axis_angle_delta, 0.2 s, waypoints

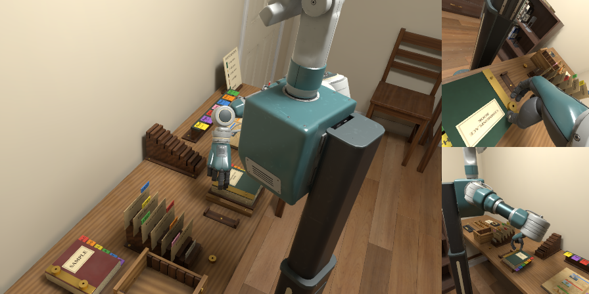R 304 -75 80, 0 0 -100, -72 70 0, 28, tips 15 25 124, 24 68 125, 6 68 125, -10 41 66, -21 39 60. Base. Camera -325 664 955, 53 -60 -60, -70 -71 9

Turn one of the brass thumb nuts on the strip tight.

position: 0.0 0.0 0.0; rotation: 0.00 0.01 1.00 32.0; gripper: 2.9; thumb: 0.0 0.0 0.0; index: 0.0 0.0 0.0; middle: 0.0 0.0 0.0; ring: 0.0 0.0 -0.1; little: 0.0 0.0 0.0
base: 0.0 -0.1 0.0
